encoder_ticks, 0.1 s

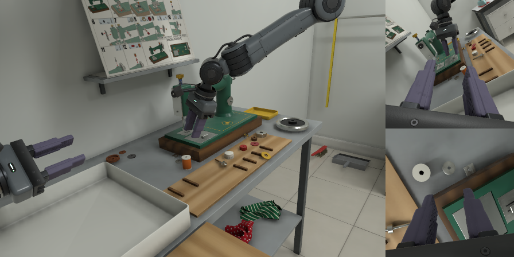R joints -22 24 -49 101 17 -48 141, 215 -80 116, 33 16 -93, 92 -26 28, 36. L joints 2 51 -85 50 62 93 -156, 153 327 225, 1 -100 0, -72 -1 -69, 38. Torso joints 690. Base. Camera -373 507 449, 66 -66 -36, -73 -68 -7
1798,2318,1492,3195,2244,1498,3656,36,2070,2630,1085,2612,2751,3108,276,38,690,0,0,2048

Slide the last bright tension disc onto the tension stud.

1854,2239,1533,3119,2160,1387,3674,36,2070,2629,1088,2610,2748,3110,274,38,691,0,0,2048
